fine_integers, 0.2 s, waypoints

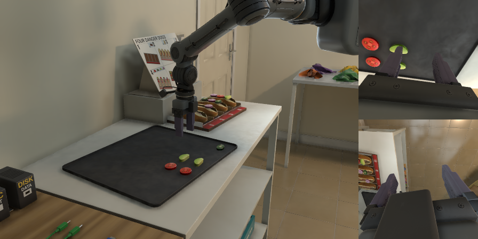R 391 -158 524, 0 0 -100, -50 -87 0, 94. L 80 660 95, 1 0 -100, 64 -77 0, 62. Base. Camera -1037 1004 529, 91 -26 -32, -28 -96 0
39142,-15847,52355,-30337,8148,-4,9400,7952,66044,9454,29551,10592,74,6181,0,0,0

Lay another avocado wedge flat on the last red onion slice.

39148,-15848,52333,-30346,8148,-5,9400,4593,68177,8842,29534,10657,87,6181,1,6,1
